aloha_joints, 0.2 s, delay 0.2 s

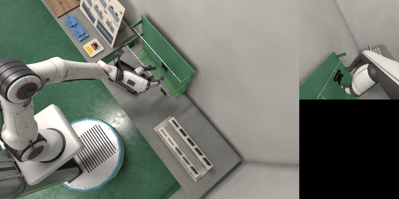R joints -13 28 122 88 -65 60, 726 -40 269, 89 -4 -45, -3 -100 2, 29, tips 22 31 177, 22 101 179, 9 62 105, -14 57 94, -30 56 85. Torso joints 578. Base. Camera 434 -340 1186, 18 22 -96, 79 -61 0
[-0.234, 0.492, 2.121, 1.533, -1.138, 1.043, 0.21, 0.022, 0.031, 0.177, 0.022, 0.101, 0.179, 0.009, 0.062, 0.105, -0.014, 0.057, 0.094, -0.030, 0.056, 0.085, 0.578, 0.000, 0.000, 0.000]

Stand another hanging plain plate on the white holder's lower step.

[-0.228, 0.507, 2.090, 1.529, -1.126, 1.024, 0.21, 0.022, 0.032, 0.177, 0.022, 0.101, 0.178, 0.009, 0.062, 0.105, -0.014, 0.057, 0.094, -0.030, 0.056, 0.085, 0.578, 0.000, 0.000, 0.000]
